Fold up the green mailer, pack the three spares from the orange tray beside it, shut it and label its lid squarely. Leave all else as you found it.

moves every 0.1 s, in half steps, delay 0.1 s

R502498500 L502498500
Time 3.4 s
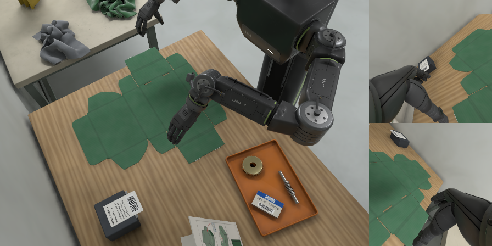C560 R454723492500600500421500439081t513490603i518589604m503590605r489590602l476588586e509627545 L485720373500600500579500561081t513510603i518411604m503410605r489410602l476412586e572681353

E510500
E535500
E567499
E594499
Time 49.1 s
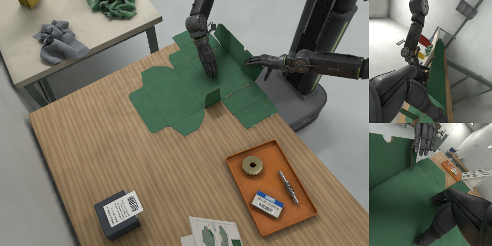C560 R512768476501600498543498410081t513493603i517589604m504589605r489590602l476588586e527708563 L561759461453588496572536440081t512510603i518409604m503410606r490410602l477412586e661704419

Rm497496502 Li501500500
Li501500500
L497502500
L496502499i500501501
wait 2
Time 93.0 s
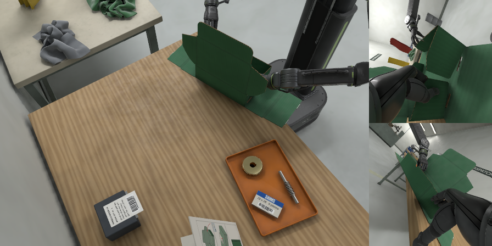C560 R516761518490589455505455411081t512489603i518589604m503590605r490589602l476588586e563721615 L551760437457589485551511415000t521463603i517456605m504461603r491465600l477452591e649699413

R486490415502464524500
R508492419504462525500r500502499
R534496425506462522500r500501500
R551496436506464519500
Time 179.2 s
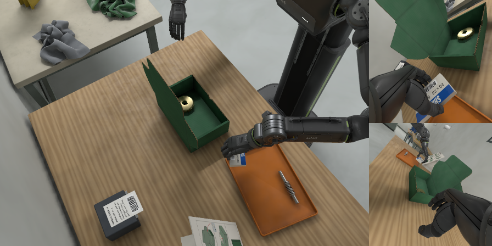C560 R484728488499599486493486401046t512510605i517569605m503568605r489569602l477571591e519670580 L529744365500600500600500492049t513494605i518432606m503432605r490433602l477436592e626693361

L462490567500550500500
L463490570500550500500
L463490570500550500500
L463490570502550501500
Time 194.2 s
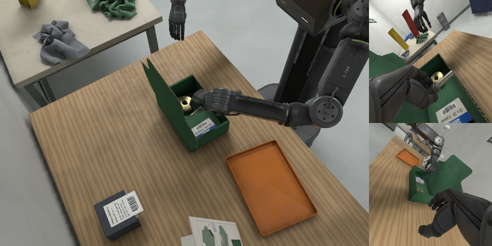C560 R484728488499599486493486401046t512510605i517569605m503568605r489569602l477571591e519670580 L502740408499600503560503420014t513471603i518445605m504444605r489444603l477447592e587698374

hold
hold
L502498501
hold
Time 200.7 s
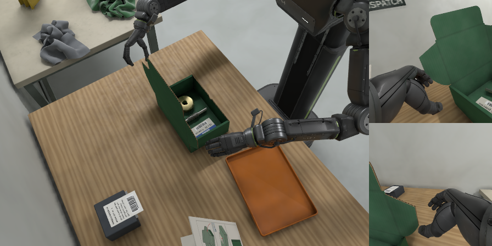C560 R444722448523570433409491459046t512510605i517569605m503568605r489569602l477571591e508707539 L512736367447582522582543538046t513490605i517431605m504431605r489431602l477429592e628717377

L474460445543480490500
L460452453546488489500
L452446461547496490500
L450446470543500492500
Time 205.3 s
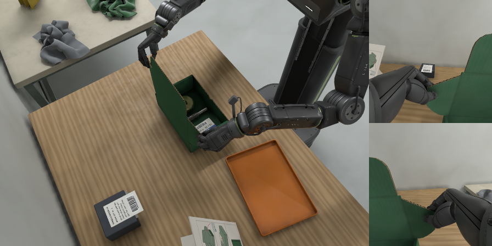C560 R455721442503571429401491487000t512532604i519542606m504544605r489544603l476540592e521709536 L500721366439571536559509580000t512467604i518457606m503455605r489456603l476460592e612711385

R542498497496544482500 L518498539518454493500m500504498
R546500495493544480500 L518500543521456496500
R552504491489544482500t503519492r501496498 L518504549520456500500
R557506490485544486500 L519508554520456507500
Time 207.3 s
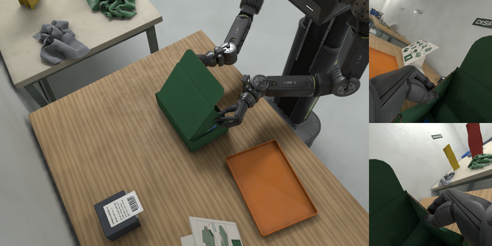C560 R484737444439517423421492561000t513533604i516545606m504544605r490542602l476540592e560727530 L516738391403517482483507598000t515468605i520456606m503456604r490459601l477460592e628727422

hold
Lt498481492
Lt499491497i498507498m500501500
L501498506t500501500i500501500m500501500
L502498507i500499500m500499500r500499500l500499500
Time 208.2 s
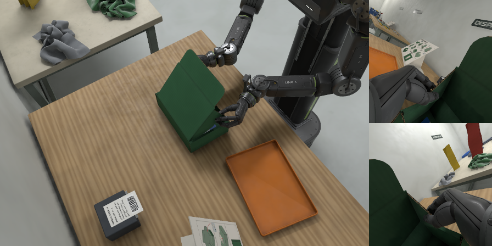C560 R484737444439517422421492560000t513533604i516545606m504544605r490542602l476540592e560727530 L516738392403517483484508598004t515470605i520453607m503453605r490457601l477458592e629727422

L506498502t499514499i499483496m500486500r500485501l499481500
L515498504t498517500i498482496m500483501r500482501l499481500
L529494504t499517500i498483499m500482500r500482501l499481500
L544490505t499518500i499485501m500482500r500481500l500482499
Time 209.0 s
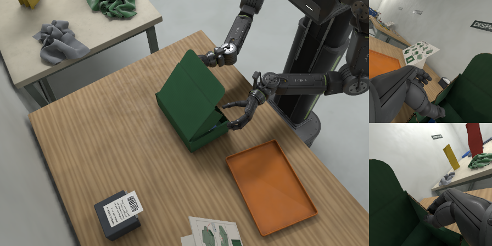C560 R484737444439517422421492560000t513533604i516545606m504544605r490542602l476540592e560727530 L524736394403518485486508599065t513499604i518422605m503422605r490423602l476422591e637726422

L518432486482530481500
Rt501517493i501485494m500496499 L512426484480536477500e534462398
L508422483478538476500l500499500e524450378
L504420485478538476500e514438368
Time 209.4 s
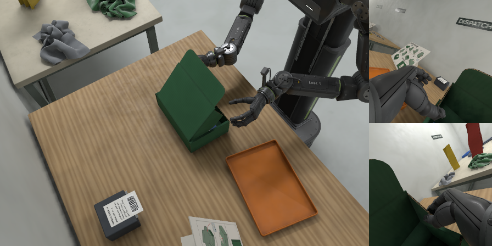C560 R484737444439517422421492560000t513533604i517545606m504544605r490542602l476540592e560727530 L528725392404529500505519598066t513500604i517421605m503422605r490421602l477421590e645722411

Rt500517493i499487495 L500422490478538476500
L496424495479538474500
L490426503479538474500
Ri498486494 L484428508480540473500
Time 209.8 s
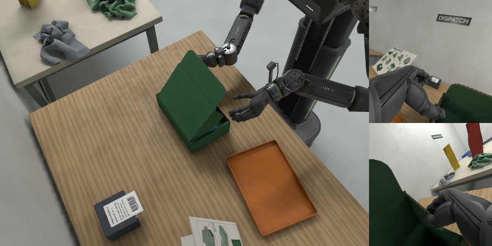C560 R484737444439517422421492560000t513533604i518545606m503544605r490542602l476540592e560727530 L528713391411543515529528592066t513500604i517421605m503422605r490421602l477421590e646712390

L478430516480540473500
Ri500485494 L471432526482540474500
Ri502483493 L462436537483540472500
L452442547483540472500
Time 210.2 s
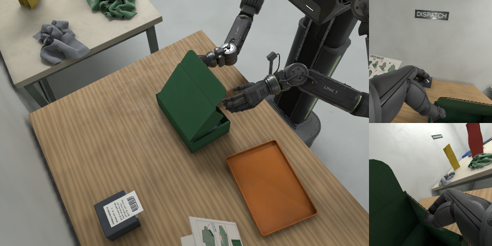C560 R484737443439517422421492560000t512533604i514544606m503544605r490542602l476540592e560727530 L524702394423558528552531580066t513500604i517421605m503422605r490421602l477421590e640699374

Ri501485494 L442450557483540472500
Ri499488495 L433462562484540475500e386464472
L426474565482542477500
Rt497518493i496490496m500498499r500499499 L418486566481542478500
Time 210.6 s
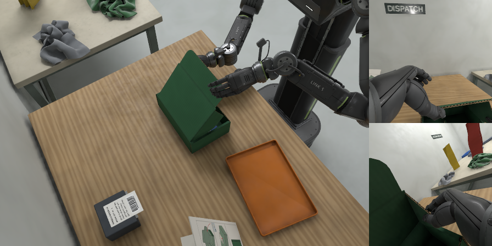C560 R484738444439518422421492560000t515533604i520544606m503544605r490541602l476540592e560727530 L515696403440571537572528563066t513500604i517421605m503422605r490421602l477421590e625692367

L411498568481544478500
Ri497487495 L404510571483542480500
Rt497516493i499485494m500496498 L400520573482542481500
L403524570482540484500
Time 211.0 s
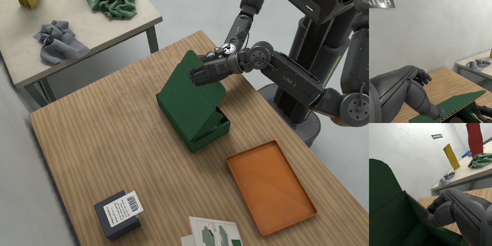C560 R485737443440518422420492560000t514534604i517546606m503545605r490541601l476540592e560727530 L501696413459582541588523541066t513500604i517421605m503422605r490421602l477421590e605688367

Ri498487495 L413522562484536485500
Rt496518492i495491496m500498499 L437516548487528490500
L463508530
R503500500i497487495
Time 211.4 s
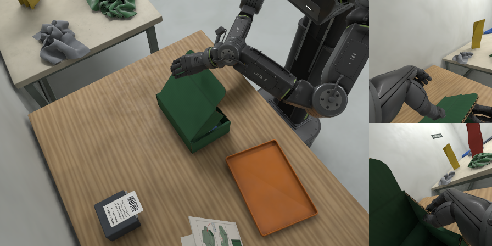C560 R484738443440518422420493560000t514533604i519545606m503544605r490540601l476540592e560727530 L488700422474588540596519521066t513500604i517421605m503422605r490421602l477421590e587684372

hold
Rt497516493i498485494
hold
Rt497516493i498487495m501497499 L503500502
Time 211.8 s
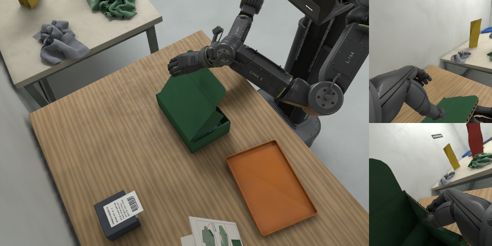C560 R484738443440518422420492560000t514533604i521545606m503544605r490541601l476540592e560727530 L487700423475588540596519520066t513500604i517421605m503422605r490421602l477421590e585683374

Rt495517493i495489496 L514506505501500498500
L526512509
Ri496487495 L533518512e518508493
Ri497486494 L535520514501498498500
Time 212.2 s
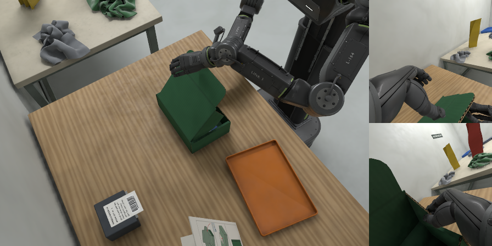C560 R484738443440518422420492560000t514533604i519545606m503544605r490540601l476540592e560727530 L489702424475588540596518520066t513500604i517421605m503422605r490421602l477421590e585684374

L534524515
Ri499485494 L532528514
L529534514
L523536512
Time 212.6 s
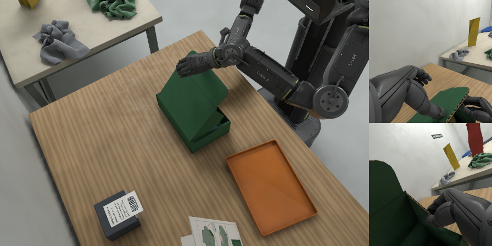C560 R485738443440518422420492560000t512533604i517545606m503544605r490541601l476540592e560727530 L494706426475588540596517521064t513498604i517421605m503422605r490421602l477421590e589686373

L519542512499500502500t499503500
Rt500517493 L514544508499498504500t499504500
L511548506500498507500t498504500
L506548502500496507500t498504500
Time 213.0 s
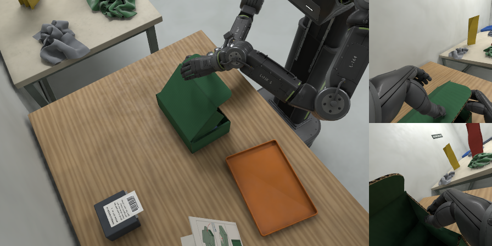C560 R485738444440518422420492560000t511532604i517544606m503544605r490541601l476540592e560727530 L496712428475588540596518521064t514498605i517421605m503422605r490421602l477421590e592690373

L501548498498496509500t497504499
L494546495498496509500
L489544492498496509500
L486542489t496503499
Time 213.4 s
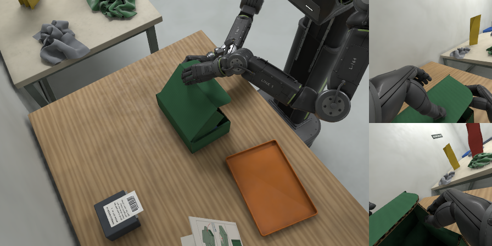C560 R485738443440518422420492560000t511532604i517544606m503544605r490541601l476540592e560727530 L496719427470587539595522523066t514500604i517421605m503422605r490421602l477421590e595695375

Rt501518493 L483540490
L481538488t495501500
L487528490
L492516494t495498500
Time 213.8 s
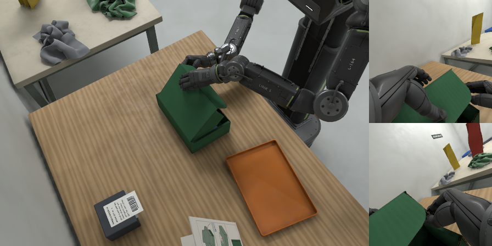C560 R485738443440517422420492560000t511532604i517544606m503544605r490541601l476540592e560727530 L494724426469587539594523524070t514504604i517421605m503422605r490421602l477421590e595697377

Lt495497500
Lt494496500
Lt495496501
Lt495496501
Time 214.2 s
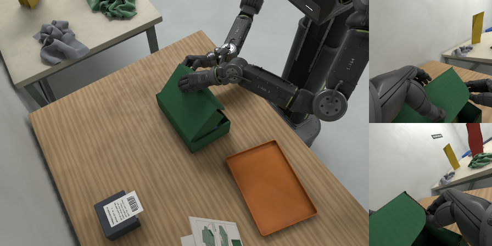C560 R484738443440517422420492560000t512532604i517544606m503544605r490541601l476540592e560727530 L493726425468587539594524524069t513503604i517421605m503422605r490421602l477421590e595698378

Rt502517493m500498499 Lt495496501
Lt495496500
Lt495496500
Lt496496500
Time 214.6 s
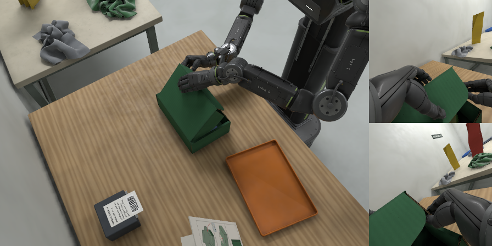C560 R484738443440517422420492560000t512532604i517544606m503544605r490541601l476540592e560727530 L492726425468587539594524524067t512501605i517421605m503422605r490421602l477421590e595698378

Lt496496500
Rt501515494i500487495 Lt497499500i500503500m500502500r500501500l500502501
Rt500506498i500495498m500499500 Lt500501500i500506500m500505500r500505500l500505501
R503498502t499500500i499500500m500501500r500501500 Lt500502500i500506500m500505500l500505501
R505498504t499499500i498501500l500501500 Lt500501500i500506500m500505500r500505500l500505501
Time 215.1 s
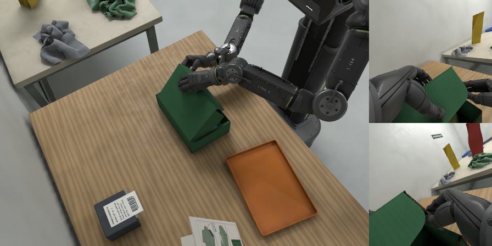C560 R484738443440518422420492560000t513532604i519545606m503544605r490541601l476540592e560727530 L492726425468587539594524524064t512501605i517425605m503424605r490422602l477424591e595698378

R506498505t500499500i499501500m500502500r500502500l500503500 Lt499498500i500501500m500501500r500506500l500504500
R505498506t500498500i499503500m500503500r500503500l500504500 Lt499491501i500503500m500501500r500506500
R505498506t500496500i499506500m500505500r500506500l499505500
R505498506t500492499i500508498m500507500r500509501l500511500 Lt498491501i500504500m500501500r500503500l500501500
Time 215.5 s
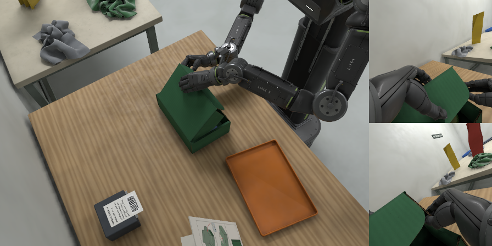C560 R485738444440518422420492560004t513529605i517546606m503546605r490543601l477542592e560727531 L493726425468587539594524524062t514502605i517429605m503428605r490430602l477430592e595698378

R505498506t500495500i501511499r500509501l500511500 Lr500501500
R512496514t500499500i501508499l501507500
R521494526i501502500l501505500 L500502500499500502500r500501500
R527490538 L506506502496500509500
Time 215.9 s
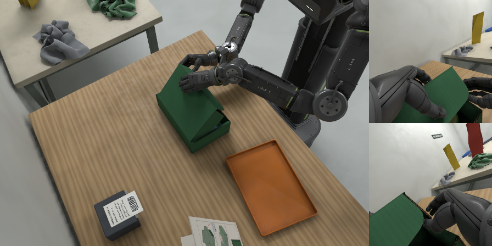C560 R486737445440518422420492560018t512524605i517555606m503553605r490553602l476553592e561727532 L492726425468587539594524524060t514501605i517430605m503428605r490430602l477431592e595698378

R528486546500498500500 L514512505491500516500t499492500
R511476556506494499500 L521522508486500525500
R488460566512488497500 L524528511483500530500m500501500r500502500e546544522
R458442576519482494500e451462596 L526534512482500531500t498493500i500506500m500503500l500502500
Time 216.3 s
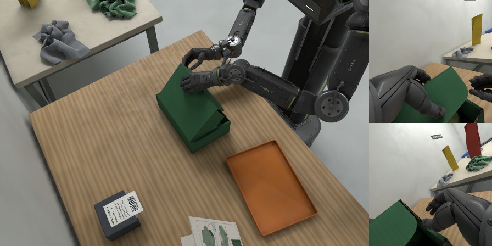C560 R490735452441519421419492559016t512525605i517554606m503553605r490554602l477556592e564725540 L494727425462586535592531523058t515499605i518429605m503428605r490430602l477431592e598701379

R438428583525478494500e419444612 L524536511482500531500
R433426580526476495500e403428610 L523540512483500530500
R438432569525478494500e403420600 L522540511483500530500
R458450546518484496500 L520542510483500530500
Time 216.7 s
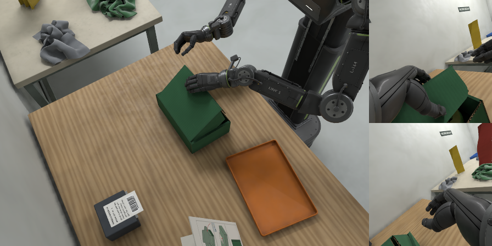C560 R481726465451530419413489548016t512525605i517554606m503553605r490554602l477556592e554718557 L497733427448581527586548519057t515498605i518429605m503429605r490431602l477433592e606709384

L518542509483500530500
R493488510 L517542508482500527500
L515540506484500525500
L512530504
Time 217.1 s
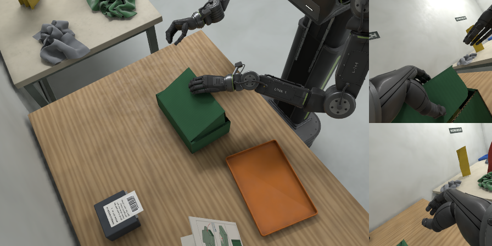C560 R476720470457538418410487541016t512525605i517554606m503553605r490554602l477556592e545710565 L499739428436574520577563513057t515498605i518430605m503429605r490431602l477433592e615718394

L509520502493500510500
hold
Lt497493500i500508499m500504499l500502500
hold
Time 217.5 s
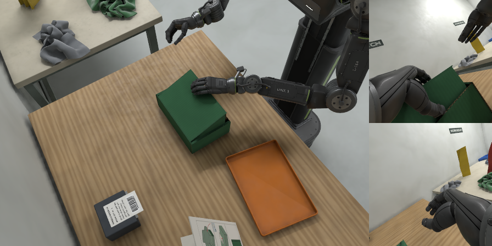C560 R476720471457538418410487541016t512525605i517554606m503553605r490554602l477556592e545710566 L500742429431570516572569510054t515496605i518429605m503429605r490431602l477433592e619722402

hold
Li500506500r500502499
L502502501498500499500t498497500i500504500m500502500r500502500
L508500509497500490500t499499500i500501500m500501500r500500501
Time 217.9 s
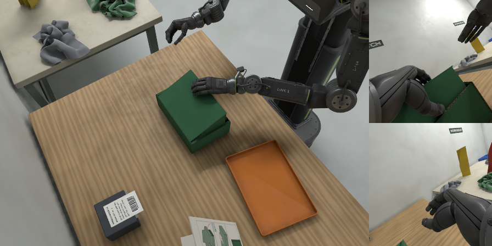C560 R476720471457538418410487541016t512525605i517554606m503553605r490554602l477556592e545710565 L500742429431570516572569510052t515495605i518430605m503430605r490432602l477434592e619722402

L518498519496504479500t500501500i500499500m500499500r500499500l500499500
L530500527492506467500t500502500i500499500m500499500r500498500l500498500
L536506529489508462500t500503500i500499500m500498500r500498500l500497500
L533518522485508466500t500504500i500499500m500498500r500497500l500497500
